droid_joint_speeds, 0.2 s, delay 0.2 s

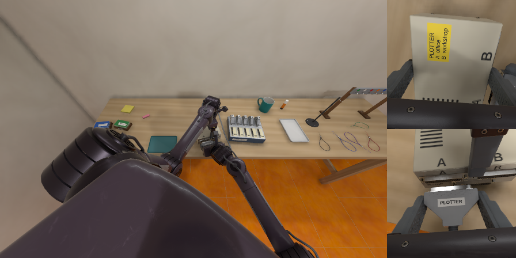R joints 28 -2 -65 75 -18 -41 33, 462 245 69, 39 59 -71, 84 -54 0, 69. L joints 19 4 7 84 5 -103 -46, 542 303 87, 0 0 -100, -55 -83 0, 100. Torso joints 772. Camera 113 53 716, 47 40 -79, 65 -76 0

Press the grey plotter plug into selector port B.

[0.14, 0.00, 0.20, -0.22, -0.21, 0.15, -0.02, 0.46, -0.01, 0.00, 0.01, 0.01, 0.00, 0.00, 0.00, 0.18, 0.000]
